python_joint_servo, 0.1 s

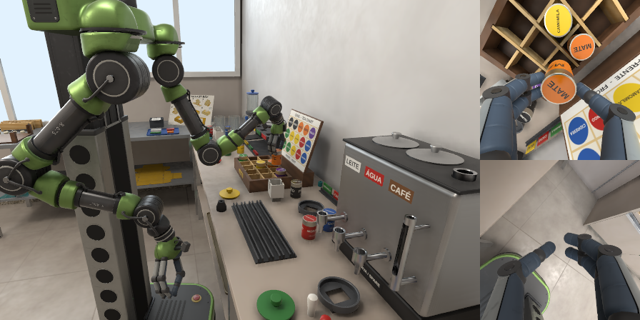R joints -4 -56 130 -3 -49 115, 175 -304 740, 14 -61 -78, -50 -72 48, 12, tips 0 -15 146, 12 14 147, -12 14 147. L joints 15 17 113 -23 -97 -152, 541 385 941, -1 -1 -100, 62 79 -1, 40, tips 0 28 145, 12 -29 146, -12 -29 146. Torso joints 577. Base. Camera 383 -919 1358, -2 94 -34, 100 2 0
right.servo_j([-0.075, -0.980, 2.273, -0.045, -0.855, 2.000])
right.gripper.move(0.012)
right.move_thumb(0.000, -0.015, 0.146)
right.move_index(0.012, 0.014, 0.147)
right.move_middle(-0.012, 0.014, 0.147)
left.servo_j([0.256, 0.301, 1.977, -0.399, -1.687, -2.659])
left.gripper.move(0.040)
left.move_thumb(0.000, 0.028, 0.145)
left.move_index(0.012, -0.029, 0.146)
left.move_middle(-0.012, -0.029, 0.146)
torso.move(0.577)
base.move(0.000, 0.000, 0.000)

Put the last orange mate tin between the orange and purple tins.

right.move_thumb(0.000, -0.015, 0.145)
right.move_index(0.012, 0.013, 0.147)
left.servo_j([0.259, 0.264, 1.930, -0.391, -1.615, -2.628])
left.gripper.move(0.025)
left.move_thumb(0.000, 0.015, 0.141)
left.move_index(0.012, -0.017, 0.143)
left.move_middle(-0.012, -0.017, 0.143)
